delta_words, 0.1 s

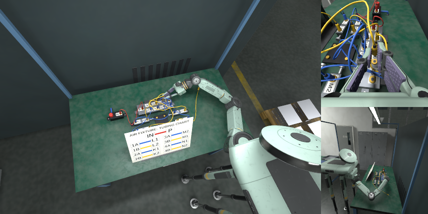R 124 1076 599, -81 49 -33, -37 2 93, 12. Base. Camera 1189, 7 90 43, 100 -8 0

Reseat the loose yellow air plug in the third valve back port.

R close 12 B500500500
